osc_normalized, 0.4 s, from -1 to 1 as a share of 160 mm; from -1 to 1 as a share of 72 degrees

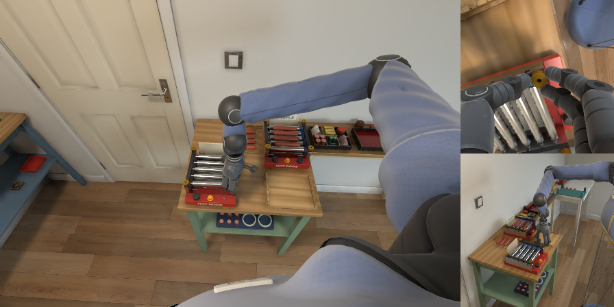R 548 -192 121, 0 0 -100, -71 71 -1, 16, tips 0 -21 176, 15 20 177, -15 16 177. Base. Head -19 51. Camera 129 -31 870, 59 -20 -78, -33 -94 0

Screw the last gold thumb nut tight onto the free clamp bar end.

[-0.002, 0.007, -0.004, -0.001, 0.002, 0.578, 0.98, 0.000, 0.000, 0.000, 0.000, -0.007, -0.001, 0.000, 0.000, 0.000, 0.000, 0.000, 0.000, 0.000, 0.000]
